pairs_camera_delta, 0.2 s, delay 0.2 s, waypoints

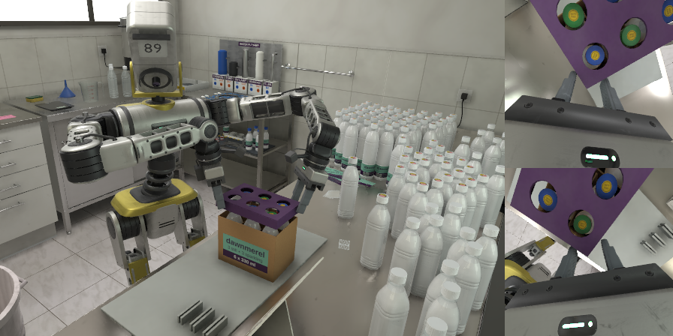R -92 88 1040, 16 89 42, 24 38 -90, 45. L 127 102 1051, -32 90 28, -23 -36 90, 45. Base. Camera 687, 3 -92 -38

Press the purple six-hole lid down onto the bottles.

R: position x=+3 y=+15 z=+4 rotation rx=-0.2 ry=-0.4 rz=-0.3 grip=-1 | L: position x=-1 y=+15 z=+8 rotation rx=-0.1 ry=-0.8 rz=+0.6 grip=-1 | base forward=+0 left=+0 turn_left=+0.0
